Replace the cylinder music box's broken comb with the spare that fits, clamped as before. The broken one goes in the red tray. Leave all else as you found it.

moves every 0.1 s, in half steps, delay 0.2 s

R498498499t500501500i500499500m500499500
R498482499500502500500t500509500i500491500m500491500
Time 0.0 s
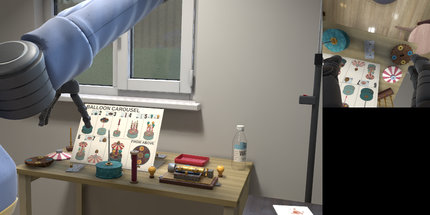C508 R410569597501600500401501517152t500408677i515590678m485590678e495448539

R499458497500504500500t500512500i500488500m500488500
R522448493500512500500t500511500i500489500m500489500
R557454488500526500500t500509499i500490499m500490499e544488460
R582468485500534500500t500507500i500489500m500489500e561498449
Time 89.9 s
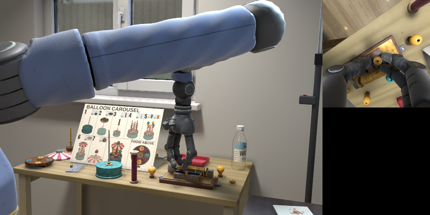C508 R519597566500600500450500586021t500477677i515521679m485520678e554484466

R496496499499594502500e504518501
R496496499500594500500
R496496499500594500500e503514499
R496498499500594500500
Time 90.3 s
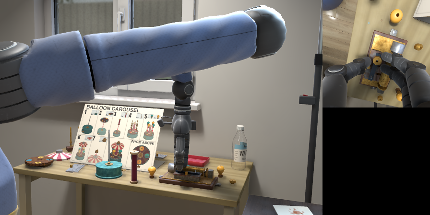C508 R519597566500600500519500598021t500477677i515521679m485520678e555488466

R494498501500582500500t500502500i500499500m500499501e503510499
R497504501500546500500
R498508499500512500500t500506499i500494499m500495500e498494503
Rt500506500m500494500e496486502
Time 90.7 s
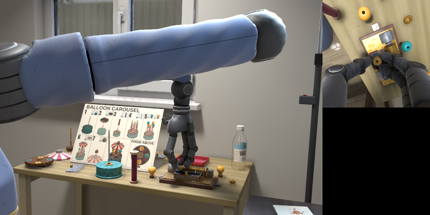C508 R518597566500600500571500570021t500477677i515521679m485520678e556490467

Ri500494500m500494500e494480501
R497496501500498500500t500499500i500495500m500494500
Rt500503499i500499500m500498499e496486502
R498498499500498500500t500507497i500498498m500497498
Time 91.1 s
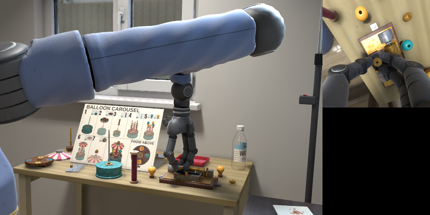C508 R518599566500600500575500566012t500481678i515516678m485515679e555486467

R497498498500486500500t500511496i500497498m500496497
R498496499500450500500i500496498m500495498
R500496500501420498500i500495498e498490499
R500496500501408498500t500507498
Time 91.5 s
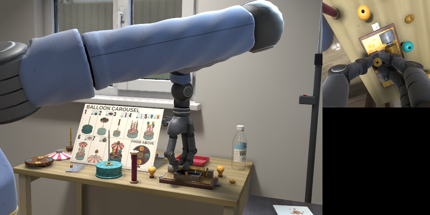C508 R518599566500600500568500573010t500483677i515516678m485514678e554484467

R500496500501406498500t500509497m500495498e496488502
R500496500500406500500i500494498m500494498
R500496500500406500500e496488502
R500496500501406498500
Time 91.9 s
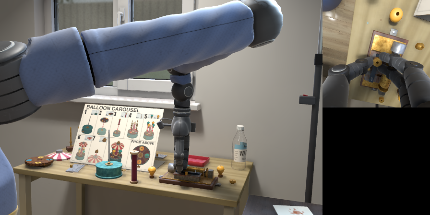C508 R519599565500600500504500600010t500483677i515516677m485514678e553481467

R500496500501406498500e493482503
R499496502500410500500
R499496502500412500500e499502504
R499498502501412498500
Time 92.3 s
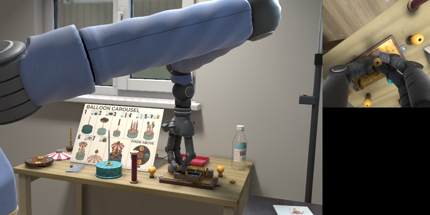C508 R519599566500600500437500578009t500483677i515516678m485514678e552477468

R499498502501410498500
R497496501501406498500e491484506
R497496501501408498500
R497496501500408500500e492482504
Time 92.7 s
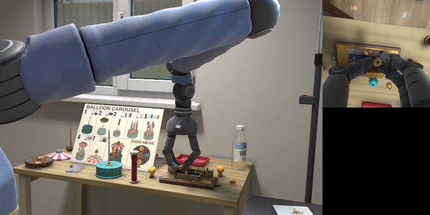C508 R520599566500600500402500520009t500483677i515516678m485514678e551476469

R497498501500406500500
R496496502501406498500
R496496502501406498500e489482509
R497496501501406498500
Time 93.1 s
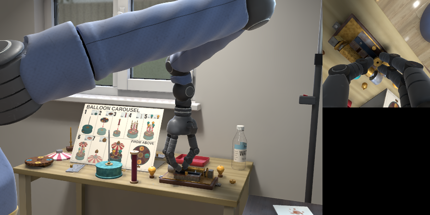C508 R520599567500600500413500450009t500483677i515516678m485514678e549471470

R496496499501406498500e489482509
R496496499500404500500
R496496499500402500500e486478510
R498498499501402498500
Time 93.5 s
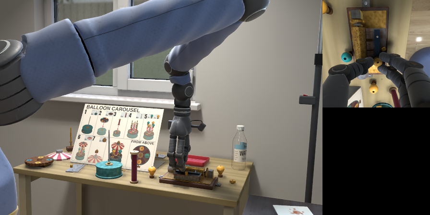C508 R519599567500600500469500405009t500483677i515516678m485514678e546466471

R496496499501402498500
R497496498501402498500e486476507
R497496498500400500500
R497496498500402500500
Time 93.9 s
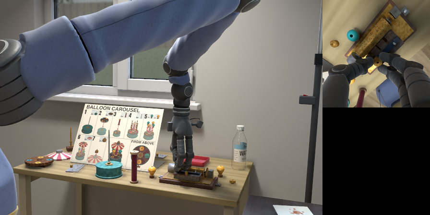C508 R519599567500600500542500409009t500483677i515516678m485514678e543461473

R498498499501402498500e486478507
R499496497501402498500
R498494496500402500500
R499494497500402500500
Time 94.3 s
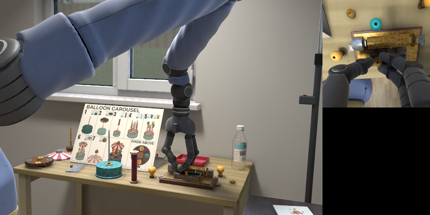C508 R518599566500600500593500463009t500483677i515515678m485514678e539454475

R499494497503404499500e493492503
R499494497501432498500
R500496500500472500500
hold
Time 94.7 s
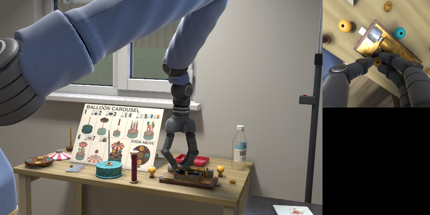C508 R518599566500600500596500528009t500483677i515515678m485514678e536450475

hold
Re508512498
R497494501e512518496
R498494499e513518495
